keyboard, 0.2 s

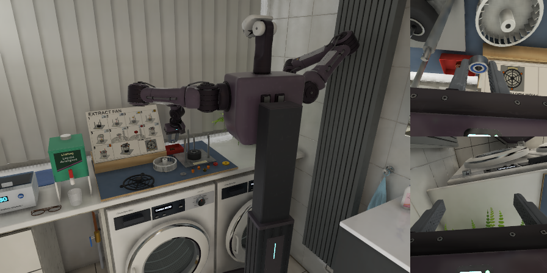R 471 424 1513, 0 100 -1, -93 0 -37, 110. L -191 567 1489, -19 91 38, -89 0 -45, 30. Base. Camera 739, 0 34 94, 100 0 0

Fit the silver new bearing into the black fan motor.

L> d38 r16 w23 x30
